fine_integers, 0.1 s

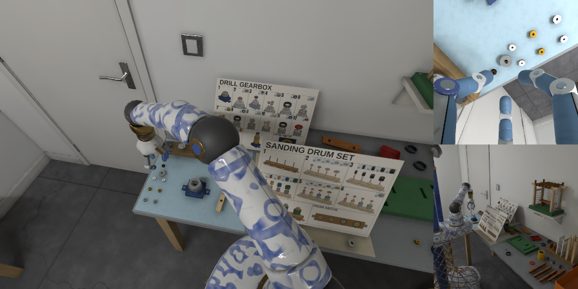R 418 490 108, 1 0 -100, -47 88 0, 39, tips 0 -28 147, 24 14 147, -24 14 147. Base. Camera 14 167 781, 61 13 -78, 20 -98 0
41839,49023,10826,-7579,30389,31,3928,0,-2762,14680,2384,1386,14678,-2418,1356,14697,0,0,0

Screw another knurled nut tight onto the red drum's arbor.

41811,48937,9046,-7566,30389,41,3929,0,-2698,14667,2359,1387,14733,-2431,1354,14692,13,2,4
